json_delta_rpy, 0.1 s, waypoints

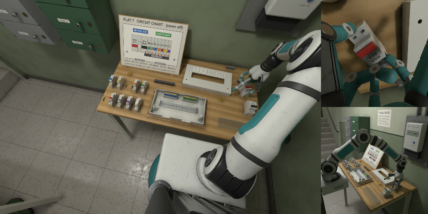R 610 -208 61, -4 11 -99, 93 38 0, 62, tips 0 -59 147, 111 -36 130, 17 23 147, -17 23 146, 20 7 93. Base. Camera 4 199 760, 43 10 -90, 23 -97 0

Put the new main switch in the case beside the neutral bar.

{"arm": {"position": {"x": -0.4, "y": 0.0, "z": 0.2}, "grip": 0.16, "thumb": {"thumb_x": 0.0, "thumb_y": 23.0, "thumb_z": 0.0}, "index": {"index_x": -0.1, "index_y": 0.1, "index_z": 0.2}, "middle": {"middle_x": -5.0, "middle_y": -7.0, "middle_z": 0.0}, "ring": {"ring_x": 5.0, "ring_y": -7.0, "ring_z": 0.0}, "little": {"little_x": -0.2, "little_y": -0.1, "little_z": -0.1}}, "base": {"forward": 0.0, "left": -0.2, "turn_left": 0.0}}
